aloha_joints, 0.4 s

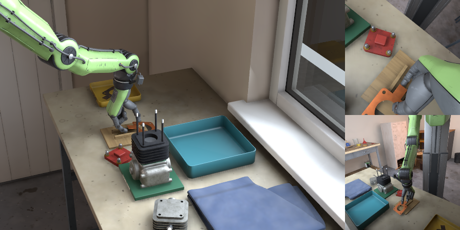R joints 37 -1 33 -78 -156, 548 -180 40, 43 -22 -87, -81 32 -49, 25, tips 15 19 125, 15 74 126, 7 44 74, -10 40 66. Torso joints 856. Base. Camera -560 -1337 1039, 64 57 -52, 66 -75 1
[0.646, -0.022, 0.575, -1.363, -2.723, 0.26, 0.015, 0.019, 0.125, 0.015, 0.074, 0.126, 0.007, 0.044, 0.074, -0.010, 0.040, 0.066, 0.856, 0.000, 0.000, 0.000]

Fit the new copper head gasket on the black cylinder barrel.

[0.649, -0.017, 0.588, -1.360, -2.712, 0.26, 0.015, 0.019, 0.125, 0.015, 0.075, 0.125, 0.007, 0.044, 0.074, -0.010, 0.041, 0.066, 0.856, 0.000, 0.000, 0.000]
